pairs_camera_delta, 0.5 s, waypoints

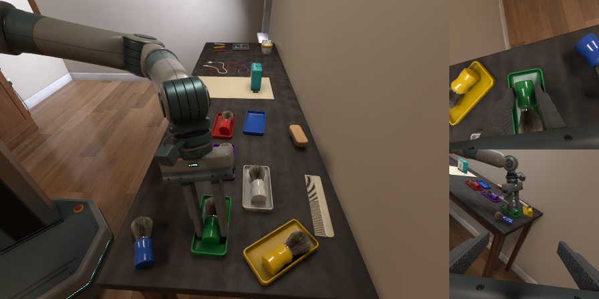R -453 192 156, 88 0 47, 44 39 -81, 128. L -26 160 447, 16 94 31, -97 10 21, 39. Camera 439, -1 -76 -65

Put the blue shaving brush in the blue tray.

R: rotation rx=+0.0 ry=+0.1 rz=-0.1 | L: position x=-33 y=-41 z=-44 rotation rx=+0.6 ry=-4.6 rz=-3.6 grip=+25
